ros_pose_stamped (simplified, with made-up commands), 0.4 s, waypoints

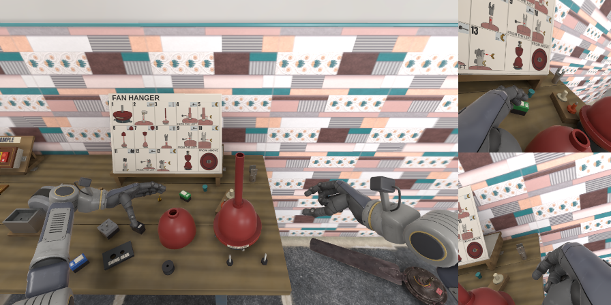R 470 -199 971, 27 74 -62, 94 -34 1, 29, tips 15 17 125, 15 77 125, 6 43 75, -10 41 65, -22 39 59. L 566 251 838, -27 -84 -47, -95 31 0, 96, tips 15 30 113, 21 -122 113, 4 -124 114, -12 -124 110, -29 -120 90. Base. Head 0 36. Camera 121 0 1378, 81 0 -59, 0 -100 0
right_pose: {position: {x: 0.4698, y: -0.1991, z: 0.9711}, orientation: {x: -0.734, y: -0.520, z: -0.361, w: 0.246}}
right_gripper: {position: 0.0285}
right_thumb: {thumb_x: 0.0151, thumb_y: 0.0166, thumb_z: 0.1246}
right_index: {index_x: 0.0152, index_y: 0.0768, index_z: 0.1252}
right_middle: {middle_x: 0.0065, middle_y: 0.0435, middle_z: 0.0745}
right_ring: {ring_x: -0.0097, ring_y: 0.0406, ring_z: 0.0655}
right_little: {little_x: -0.0216, little_y: 0.0390, little_z: 0.0594}
left_pose: {position: {x: 0.5656, y: 0.2514, z: 0.8379}, orientation: {x: 0.501, y: -0.696, z: 0.303, w: 0.416}}
left_gripper: {position: 0.0960}
left_thumb: {thumb_x: 0.0149, thumb_y: 0.0296, thumb_z: 0.1127}
left_index: {index_x: 0.0208, index_y: -0.1225, index_z: 0.1133}
left_middle: {middle_x: 0.0040, middle_y: -0.1236, middle_z: 0.1138}
left_ring: {ring_x: -0.0120, ring_y: -0.1237, ring_z: 0.1103}
left_little: {little_x: -0.0292, little_y: -0.1197, little_z: 0.0896}
base: {forward: 0.0000, left: 0.0000, turn_left: 0.000}
head: {pan: 0.002, tilt: 0.627}

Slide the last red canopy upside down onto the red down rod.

right_pose: {position: {x: 0.4697, y: -0.1995, z: 0.9710}, orientation: {x: -0.734, y: -0.520, z: -0.361, w: 0.246}}
right_thumb: {thumb_x: 0.0153, thumb_y: 0.0166, thumb_z: 0.1246}
right_index: {index_x: 0.0151, index_y: 0.0765, index_z: 0.1252}
right_middle: {middle_x: 0.0056, middle_y: 0.0435, middle_z: 0.0741}
right_ring: {ring_x: -0.0097, ring_y: 0.0406, ring_z: 0.0652}
right_little: {little_x: -0.0210, little_y: 0.0391, little_z: 0.0593}
left_pose: {position: {x: 0.5390, y: 0.1708, z: 0.7948}, orientation: {x: 0.501, y: -0.696, z: 0.303, w: 0.416}}
left_thumb: {thumb_x: 0.0148, thumb_y: 0.0303, thumb_z: 0.1127}
left_index: {index_x: 0.0207, index_y: -0.1226, index_z: 0.1132}
left_middle: {middle_x: 0.0040, middle_y: -0.1236, middle_z: 0.1146}
left_ring: {ring_x: -0.0120, ring_y: -0.1236, ring_z: 0.1103}
left_little: {little_x: -0.0288, little_y: -0.1205, little_z: 0.0890}
base: {forward: 0.0001, left: -0.0001, turn_left: 0.000}
